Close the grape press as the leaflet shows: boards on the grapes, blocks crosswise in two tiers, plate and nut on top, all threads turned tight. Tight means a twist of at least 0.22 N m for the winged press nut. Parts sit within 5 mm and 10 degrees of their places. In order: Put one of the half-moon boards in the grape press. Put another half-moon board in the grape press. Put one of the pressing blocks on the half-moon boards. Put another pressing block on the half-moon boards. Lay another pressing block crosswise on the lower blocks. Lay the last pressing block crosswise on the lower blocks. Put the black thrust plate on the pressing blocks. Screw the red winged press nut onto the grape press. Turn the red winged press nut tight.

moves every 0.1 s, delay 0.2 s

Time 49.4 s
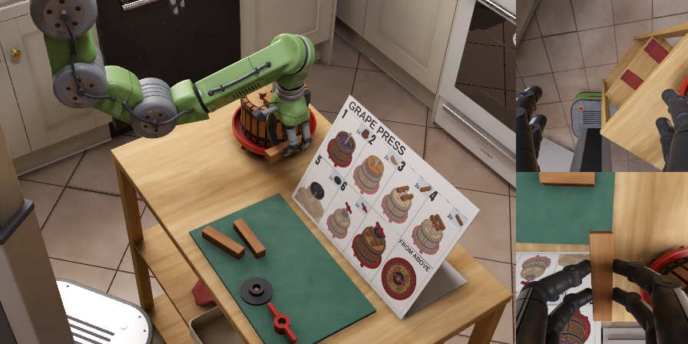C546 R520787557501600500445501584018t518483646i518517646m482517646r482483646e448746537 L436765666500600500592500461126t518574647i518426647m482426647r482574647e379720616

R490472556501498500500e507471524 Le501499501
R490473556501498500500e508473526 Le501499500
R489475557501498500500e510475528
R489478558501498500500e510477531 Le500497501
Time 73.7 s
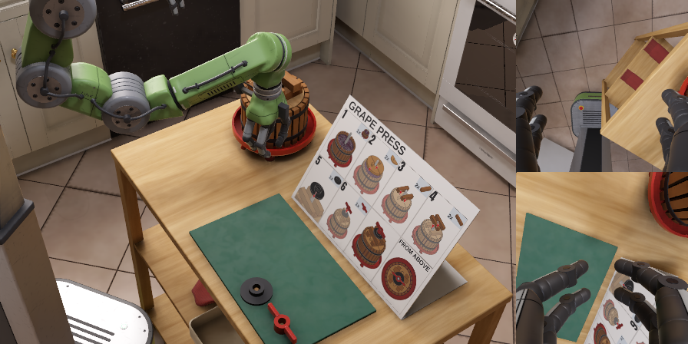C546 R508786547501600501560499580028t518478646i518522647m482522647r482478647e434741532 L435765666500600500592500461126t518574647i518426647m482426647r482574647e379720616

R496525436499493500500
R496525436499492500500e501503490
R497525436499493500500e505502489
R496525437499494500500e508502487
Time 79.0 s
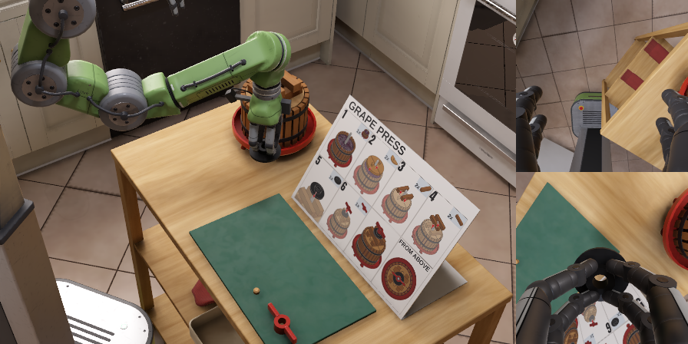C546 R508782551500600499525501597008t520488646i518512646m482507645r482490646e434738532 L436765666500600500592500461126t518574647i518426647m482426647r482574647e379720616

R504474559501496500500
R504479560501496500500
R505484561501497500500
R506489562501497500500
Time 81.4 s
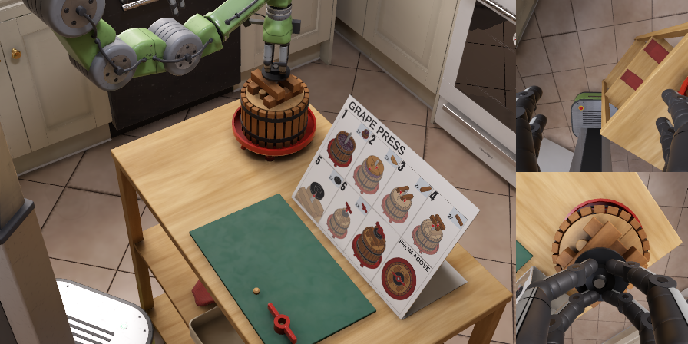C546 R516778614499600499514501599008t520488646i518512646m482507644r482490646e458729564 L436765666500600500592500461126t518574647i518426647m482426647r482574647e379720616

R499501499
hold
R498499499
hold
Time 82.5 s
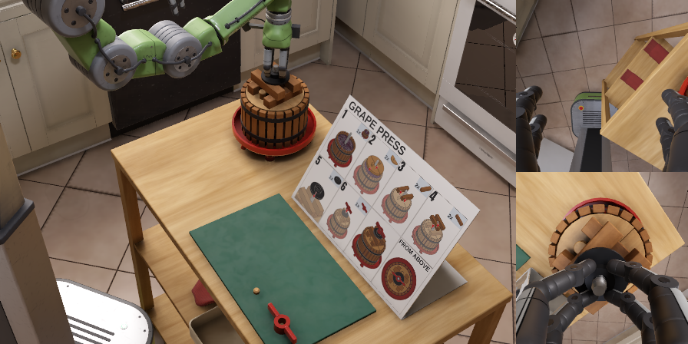C546 R515781614499600500514500599011t520486645i518513646m482509645r482488645e458730564 L436765666500600500592500461126t518574647i518426647m482426647r482574647e379720616

Rt500499500m500506501r500495501
R499499499t500502500i500504501
R499493499e501493501 Le502498501
R499487498500499500500i500502500r500499500
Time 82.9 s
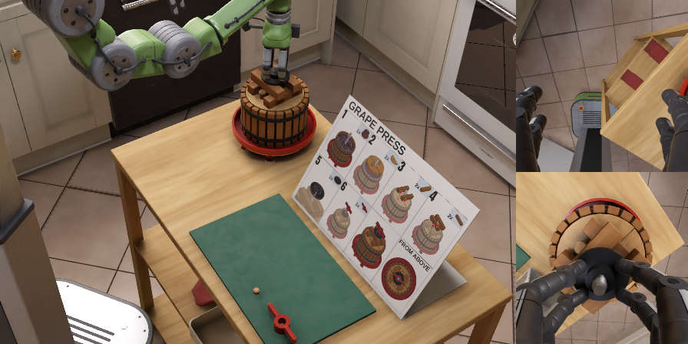C546 R515781614500600500514500599031t518476647i518523647m482523646r482476647e457730564 L435765666500600500592500461126t518574647i518426647m482426647r482574647e379720616

R498481491500496500500i500498500m500498500r500502500
R497480480500493500500i500497500m500497500r500503500
R497486463500489500500i500497500r500503500
R497494449500485500500
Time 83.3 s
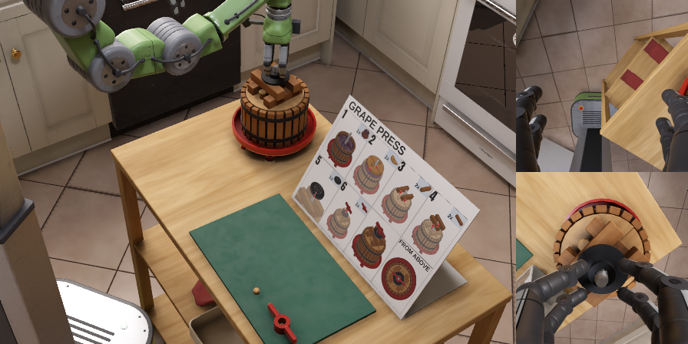C546 R516777612500600500511500599031t518478647i518526647m482525647r482475647e457728563 L436765667500600500592500461126t518574647i518426647m482426647r482574647e379720616

R497502440500480500500
R497508437499476500500m500499500
R498511436499473500500
R498513437499471500500
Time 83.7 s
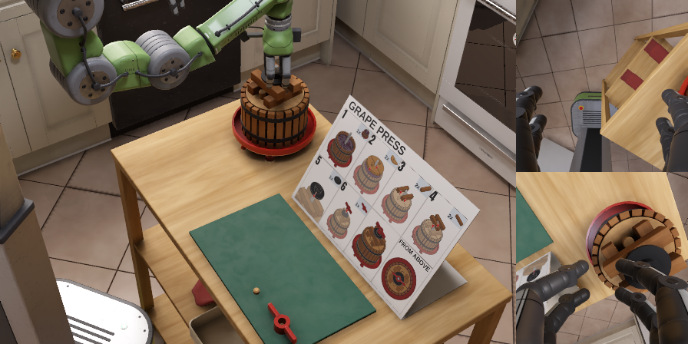C546 R515773596500600501494499600029t518478647i518523647m482523647r482477647e451730551 L436765666500600500592500461126t518574647i518426647m482426647r482574647e379720616

R498515438498470500500
R498516438498470500500e485500478 Le500499501
R498517437499470500500
R498517437499470500500
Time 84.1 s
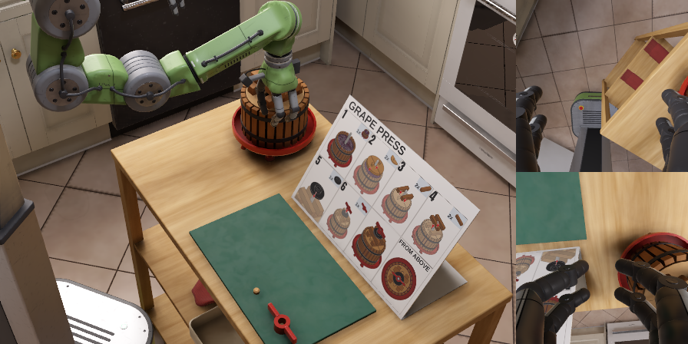C546 R514779566501600500450500586029t518478647i518523647m482522647r482477647e443733539 L435765666500600500592500461126t518574647i518426647m482426647r482574647e379720616

R498517438499470500500
R498518439499470500500
R498518438499470500500
R499518438499470500500
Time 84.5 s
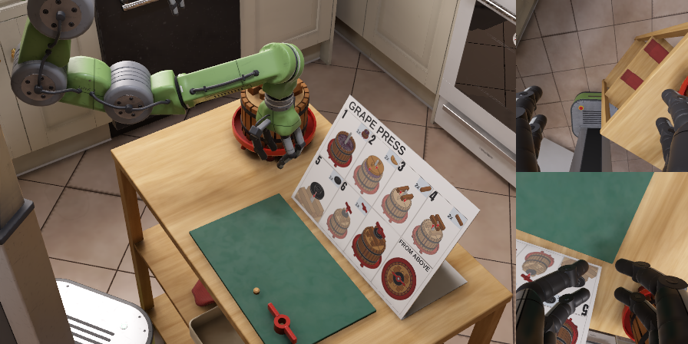C546 R514787539500600500417500556029t518478647i518523647m482522647r482477647e438733531 L435765666500600500592500461126t518574647i518426647m482426647r482574647e379720616

R499519438499470499500
R499519439499471499500
R499519439499471499500
R499519438499471499500
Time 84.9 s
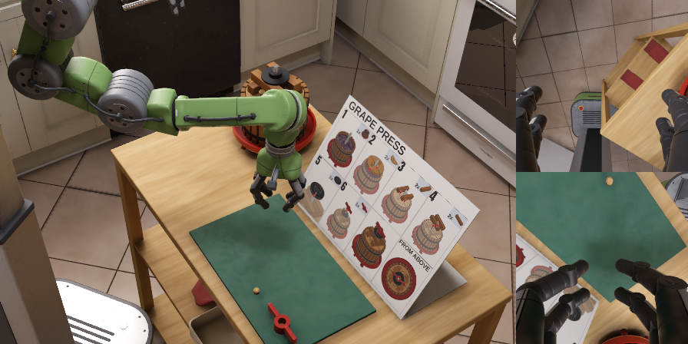C546 R514795513500600500401500514029t518478647i518523647m482522647r482477647e438734525 L435765666500600500592500461126t518574647i518426647m482426647r482574647e379720616

R499519438499473500500
R499519439499477500500e518496476
R499517444499481499500e517495475
R499514451499485499500
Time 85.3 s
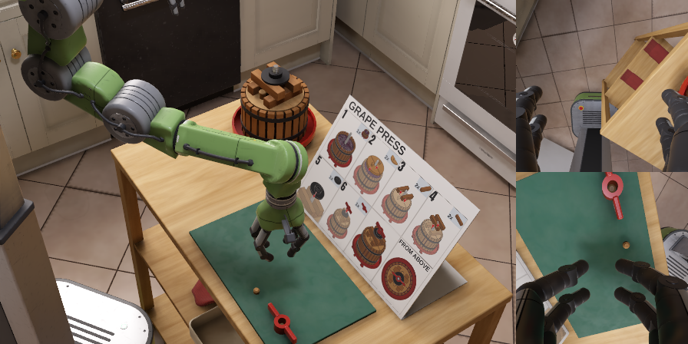C546 R514804487500600501404500473029t518478647i518523647m482522647r482477647e443734516 L435765666500600500592500461126t518574647i518426647m482426647r482574647e379720616

R499510464499490499500
R499506478499494499500
R499502490
hold
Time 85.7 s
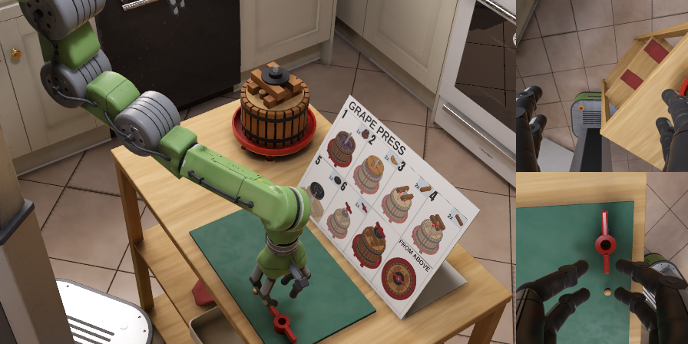C546 R514811466500600501412500452029t518478647i518523647m482522647r482477647e450732506 L436765666500600500592500461126t518574647i518426647m482426647r482574647e379720616

hold
hold
R500505497
R502512494
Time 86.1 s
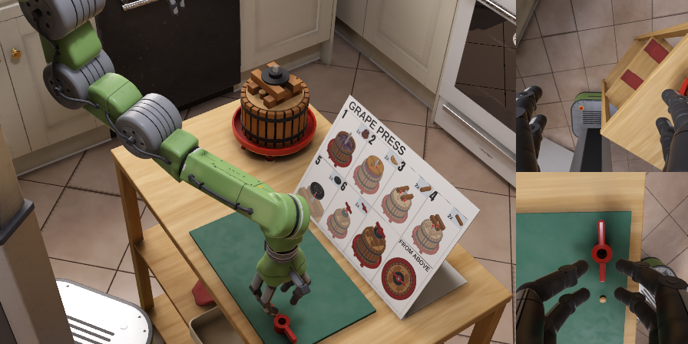C546 R514811464500600500414500450029t518478647i518523647m482522647r482477647e451732505 L435765666500600500592500461126t518574647i518426647m482426647r482574647e379720616

R503520493
R503525493
R501525495
R500522498
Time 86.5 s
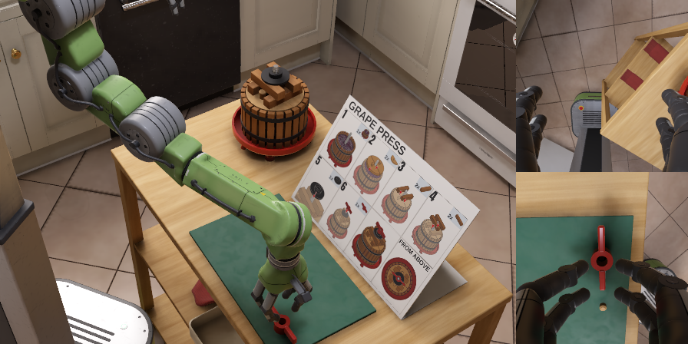C546 R515817462500600500414500450029t518478647i518523647m482522647r482477647e453733503 L435765666500600500592500461126t518574647i518426647m482426647r482574647e379720616

R499516499
R498510500
R498504500
hold
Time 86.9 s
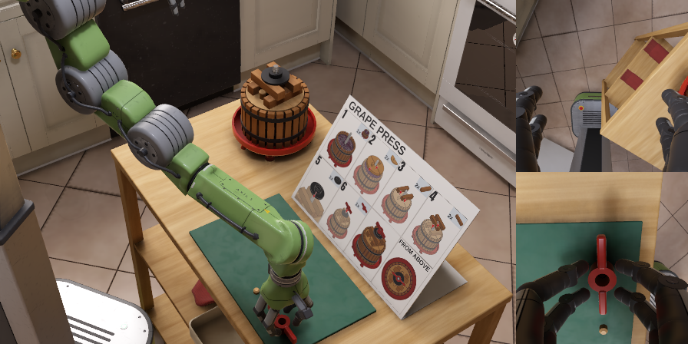C546 R516826461500600500414500450029t518478647i518523647m482522647r482477647e456735501 L436765666500600500592500461126t518574647i518426647m482426647r482574647e379720616

hold
hold
Rt500505500i500494500m500494500r500506500
R499500499
Rt500505500i500494500m500494500r500506500
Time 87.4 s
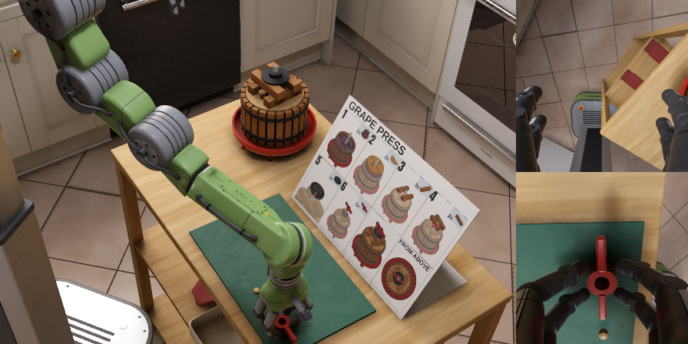C546 R516828461500600500414500450029t518478647i518523647m482522647r482477647e456735501 L435765666500600500592500461126t518574647i518426647m482426647r482574647e379720616

Rt500505500i500493500m500494500r500506500
Rt500505500i500494500m500499500r500501500
Rt500505500i500493499r500501499
Rt500505500i500493499m500500499
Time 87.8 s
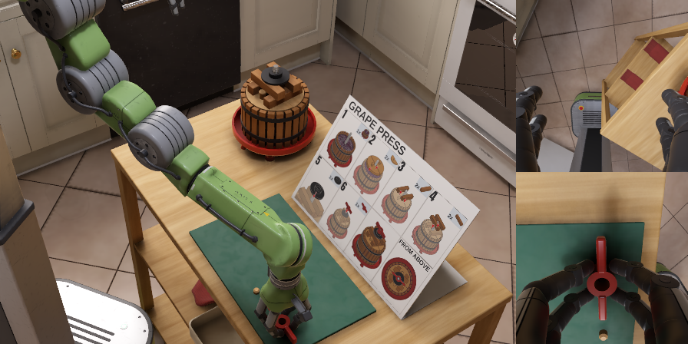C546 R516828461500600500414500450014t519485647i518515647m482516648r482483648e456735500 L435765666500600500592500461126t518574647i518426647m482426647r482574647e379720616

Rt500505500i500493499
Rt500503498i500495498m500493498r500506498
Rt500507497i500489495m500487496r500513496
Rt500511494i500483491m500481493r500518493
Rt500510495i500485493m500485494r500515494
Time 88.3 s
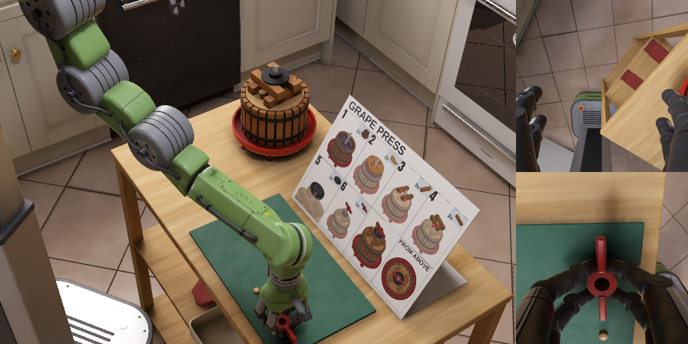C546 R516828461500600500414500450007t519489647i518511648m482517647r482483647e456735500 L435765666500600500592500461126t518574647i518426647m482426647r482574647e379720616

R499495500t500509496i500487494m500491496r500510496
R499487500m500492497r500509497
R499477507
R498468519
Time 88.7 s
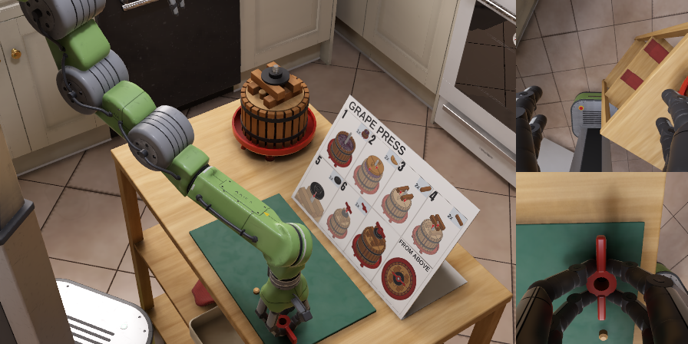C546 R516828461500600500414500450005t519489646i518510647m482512646r482487646e456735501 L436765666500600500592500461126t518574647i518426647m482426647r482574647e379720616

R498464534t499510496i500485493m500490496r500511496
R498465547t499511495i500483492m500488495r500512495
R498469555t499513494i500482491m500487494r500514494
R498472558501501501500m500487495
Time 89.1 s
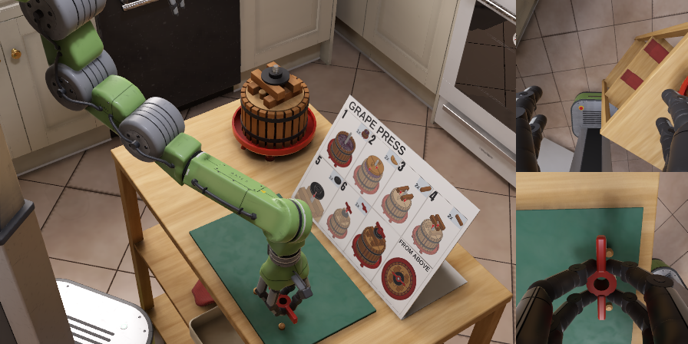C546 R516816468501600500414500450005t519489646i518510647m482512646r482487646e451734507 L436765666500600500592500461126t518574647i518426647m482426647r482574647e379720616

R499474560t499512495i500482492r500513495e486493523
R499476560501501501500e488492521 Le500497499
R498477560e489494519
R497478561e491496517 Le500500500
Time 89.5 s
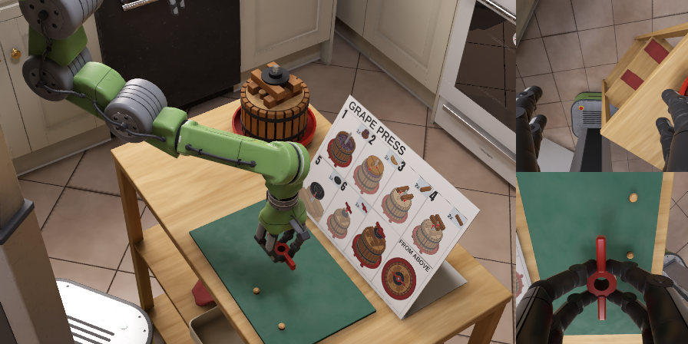C546 R515805490501600499413500450005t519489646i518510647m482512646r482488646e442733519 L435765667500600500592500461126t518574647i518426647m482426647r482574647e379720616

R498478562501501500500e495494515 Le501500500
R498479562
R499478562e502498514
R499478562e506500514
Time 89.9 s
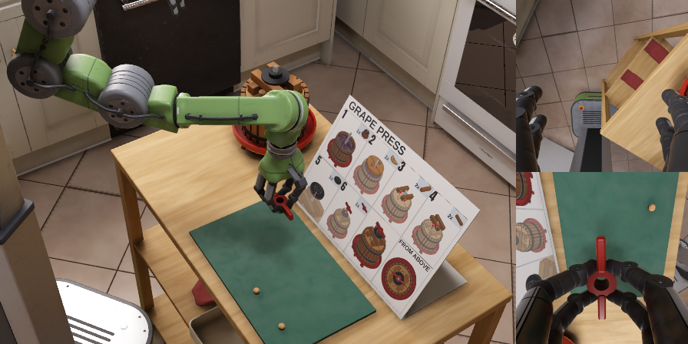C546 R515794520500600499413500451005t519489646i518510647m482512646r482488646e438730526 L435765666500600500592500461126t518574647i518426647m482426647r482574647e379720616

R498479561501501500500
R498478561
R498478562
R498478562
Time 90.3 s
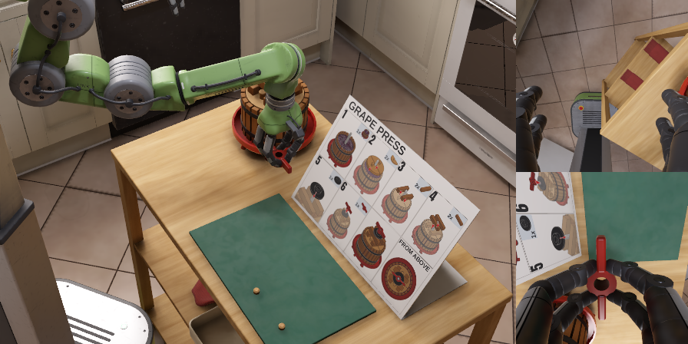C546 R515785546501600499412500452005t519489646i518510647m482512646r482488646e439730533 L436765666500600500592500461126t518574647i518426647m482426647r482574647e379721616

R498479562501501500500
R498478561e519485527
R498479561e519483530
R498479562
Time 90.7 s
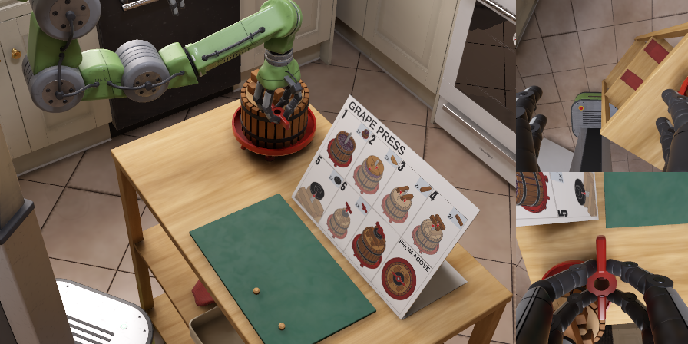C546 R515777573501600499412500453005t519489646i518510647m482512646r482488646e445726542 L436765666500600500592500461126t518574647i518426647m482426647r482574647e379721616

R498484560501501500500
R499490555
R500497543
R500501528
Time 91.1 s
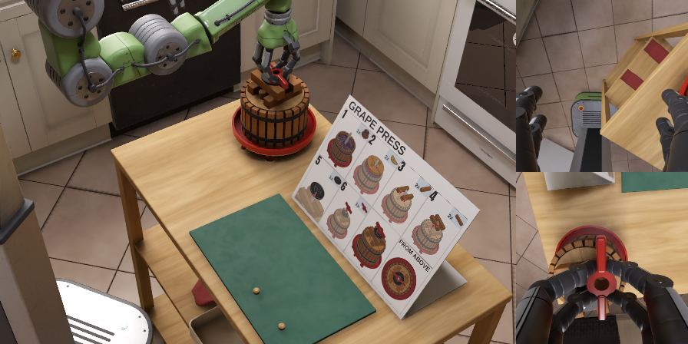C546 R515769599500600499411500454005t519489646i518510647m482512646r482488646e453719555 L436765666500600500592500461126t518574647i518426647m482426647r482574647e379720616

R499502514
Rt499513494i501481491m501488495r501512495
R498499499
hold
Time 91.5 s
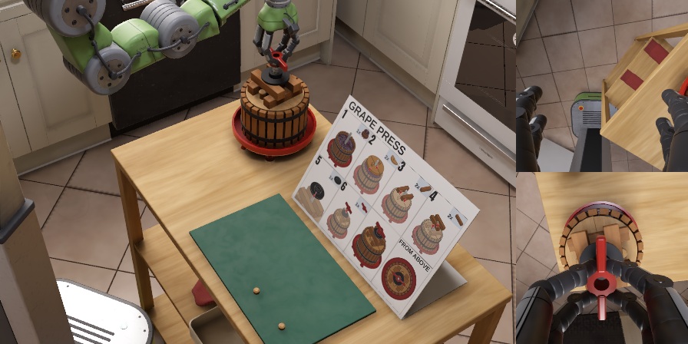C546 R515770613500600499411499454005t519489646i518510647m482512646r482488646e457717563 L436765667500600500592500461126t518574647i518426647m482426647r482574647e379720616

hold
hold
R499500499
hold
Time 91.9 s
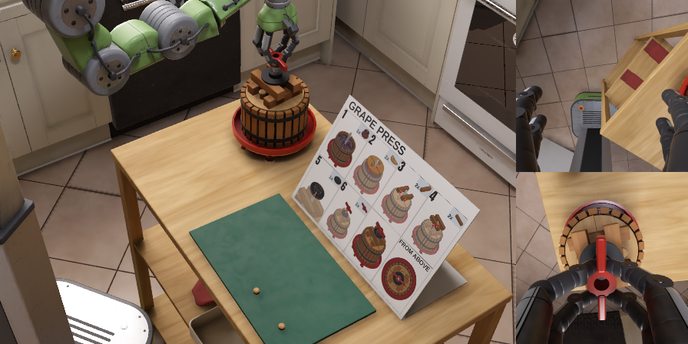C546 R515770613500600500411500454005t519489646i518510647m482512646r482488646e456718563 L436765666500600500592500461126t518574647i518426647m482426647r482574647e379720616

R498501499
R498501499
R498501499
R498501499
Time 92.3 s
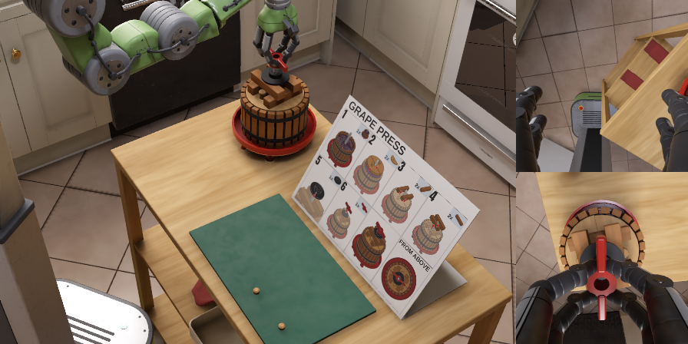C546 R515771613500600500411500454005t519489646i518510647m482512646r482488646e456718563 L436765667500600500592500461126t518574647i518426647m482426647r482574647e379720616

R498502499i501481491m501490496r501511496
R498502500
R498503500
R498498500
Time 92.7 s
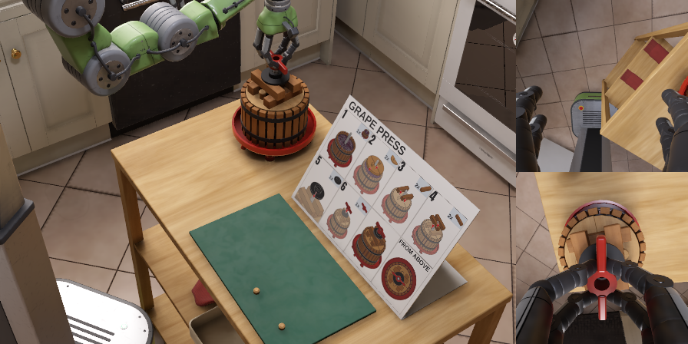C546 R515772613500600500411500454005t519490646i518510647m482511646r482488646e456719563 L436765666500600500592500461126t518574647i518426647m482426647r482574647e379720616

hold
hold
hold
hold
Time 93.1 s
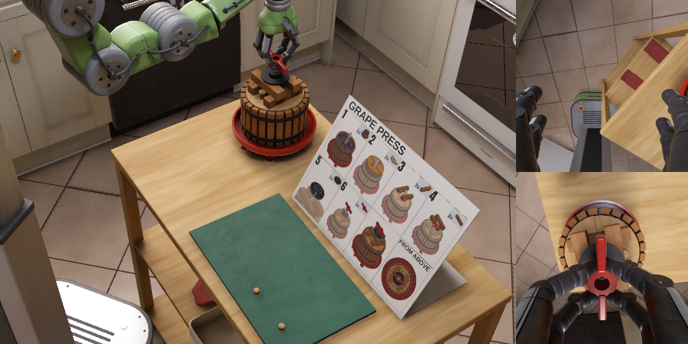C546 R515772613500600500411500454005t519490646i518511647m482511646r482489646e456719563 L436765666500600500592500461126t518574647i518426647m482426647r482574647e379720616

hold
R498499500500512500500i501480490m501490496r501510496
R498500500500535500500
R498501500500551499500
R498501500500556499500
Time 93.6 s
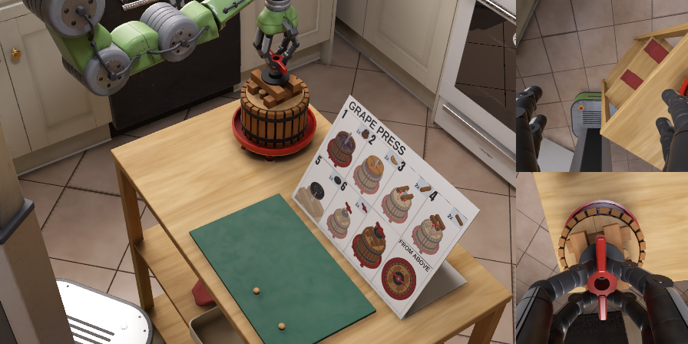C546 R515772613500600500408500460005t519490646i518510647m482511646r482489646e456719563 L436765666500600500592500461126t518574647i518426647m482426647r482574647e379720616

R498500500500556500500
R498500500500556501500
R499500500500557500500
R498500500500556500500
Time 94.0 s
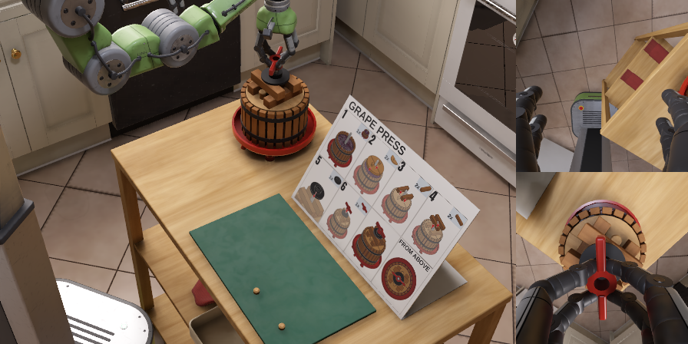C546 R515772613501600500407501537005t519490646i518510647m482511646r482489646e457723564 L435765666500600500592500461126t518574647i518426647m482426647r482574647e379720616

R498500500500556500500i501480490m501490497r501509497
R499500500500557500500
R499501500500556500500
R498501500500556500500t499514493i501480490m501491496r501510496
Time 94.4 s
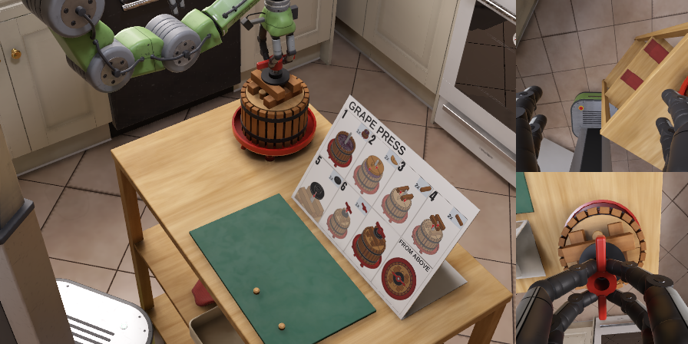C546 R515772613501600500465501594005t519489646i518510647m482511646r482489646e457727564 L435765666500600500592500461126t518574647i518426647m482426647r482574647e379720616

R498500499500556500500
R498500499501556500500
R498500500501544500500
R498500500500521500500i501480490m501491497r501510497
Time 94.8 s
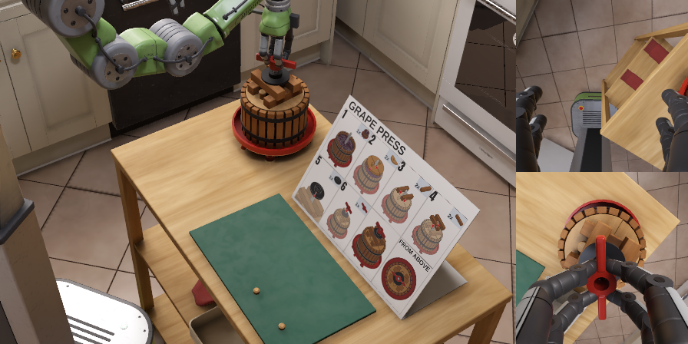C546 R515772613500600499547500588005t519489646i518510646m482511646r482488646e458730565 L435765666500600500592500461126t518574647i518426647m482426647r482574647e379720616

Ri501480490m501491497r501510497
Ri501480490m501491497r501509497
Ri501480490m501491497r501509497
R499499500500500500500t500507497i501490495m501495498r501505498
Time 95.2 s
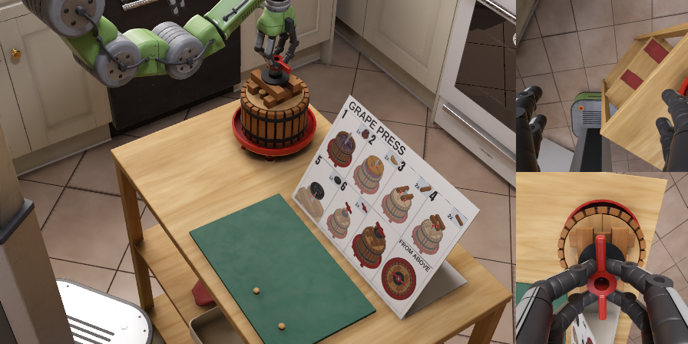C546 R515772613501600499578500563005t519490646i518510646m482511646r482488646e459732565 L435765666500600500592500461126t518574647i518426647m482426647r482574647e379720616

R498499499t500501500i500499500m500499500r500501500
Rt500499500i500501500m500501500r500499500
Rt500498500i500501500m500502500r500498500
Rt500498500i500502500m500503500r500498500
Rt500497500i500503500m500503500r500497500
Rt499491500i500511500m500510501r500490501
Rt499489500i500513500m500513501r500487501
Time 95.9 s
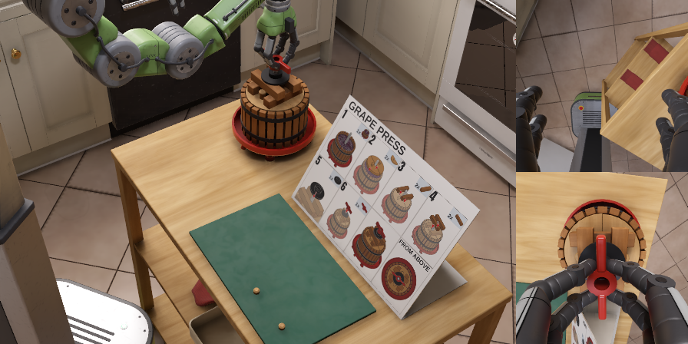C546 R515772613500600499578500563009t519487647i518512647m482513646r482487646e458732565 L436765666500600500592500461126t518574647i518426647m482426647r482574647e379720616

R499496500t499492499i500513499m500513500r500488500
R499490500t500498500i500504500m500504500r500497500
R498484499i500499500m500499500r500502500
R498481498m500497500
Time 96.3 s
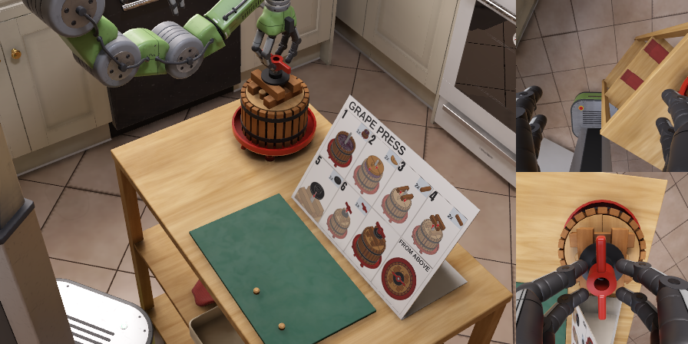C546 R515772614500600499577500563032t518477646i518524646m482525647r482475646e458732565 L436765667500600500592500461126t518574647i518426647m482426647r482574647e379720616

R498484498e502487502 Le501498500
R499491499e502491501
Rm500499500e502497501
hold
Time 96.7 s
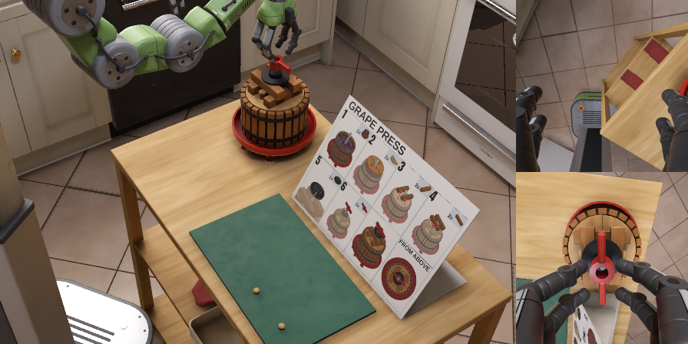C546 R515765613501600500577500563029t518478647i518522646m482523647r482478647e459728566 L436765666500600500592500461126t518574647i518426647m482426647r482574647e379720616

hold
Rt500504501i500499501m500499501r500501501
Rt500519502i500495503m500496504r500504504
Rt500540497i500497508m500491507r500508507
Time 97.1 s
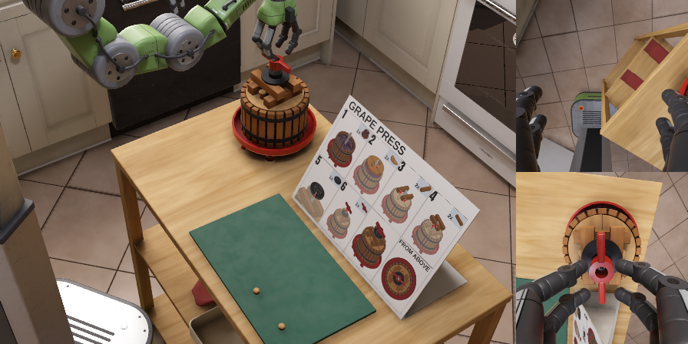C546 R515765613500600499578500563029t518478647i518522646m482522647r482478647e459727566 L436765666500600500592500461126t518574647i518426647m482426647r482574647e379720616

Rt500554486i500489508m500489507r500510507
Rt500544482i500490505m500489504r500511504
Rt500527485i500489501m500493501r500507501
Rt500518488i500486499m500495500r500505500
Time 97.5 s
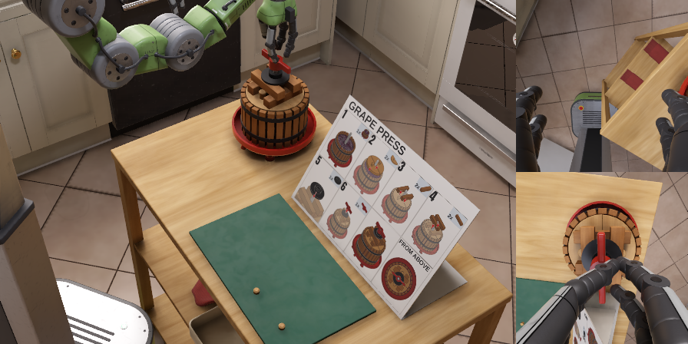C546 R515765613500600499578500563000t518513647i518523655m482517654r482482654e459727566 L436765666500600500592500461126t518574647i518426647m482426647r482574647e379720616

Rt499508494i500491499m500496499r500503499
Rt497504496i500477491m500489490r500511490
Rt489493500i500476475m500492476r500507476
Rt484480502i500479458m500500460r500500461
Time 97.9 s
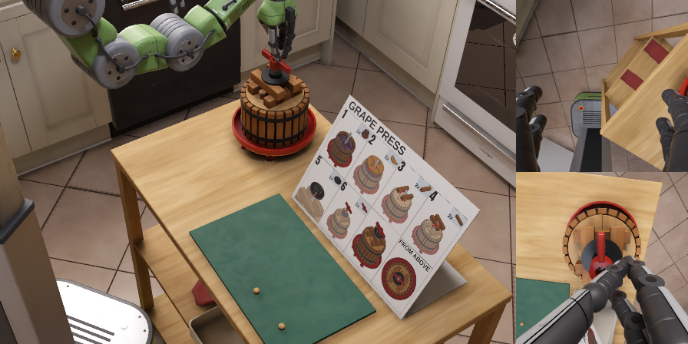C546 R515765613500600499578500563000t518521645i518531657m482508655r482491654e459727566 L436765666500600500592500461126t518574647i518426647m482426647r482574647e379720616

Rt487479502i500486460m500505460r500495461
Rt494488500m500505476r500496476
Rt497494499i500504488r500497489
Rm500503497r500498496
